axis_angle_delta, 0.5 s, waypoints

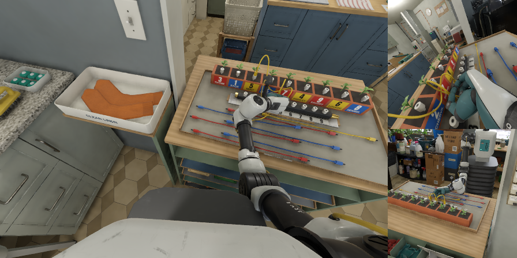R 616 -349 79, 85 -28 -44, -33 -94 -3, 0, tips 20 39 104, 20 49 105, 7 45 63, -10 42 56, -22 41 51. Base. Head 3 57. Camera 63 5 632, 53 3 -85, 6 -100 0

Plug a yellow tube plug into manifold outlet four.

position: 0.1 0.0 -0.6; rotation: 0.45 0.89 -0.03 1.3; gripper: 0.0; thumb: 0.0 1.4 -0.7; index: 0.2 -1.2 -0.7; middle: 0.0 0.0 0.0; ring: 0.0 0.2 -0.1; little: 0.0 0.0 0.0
base: 0.0 0.0 0.0
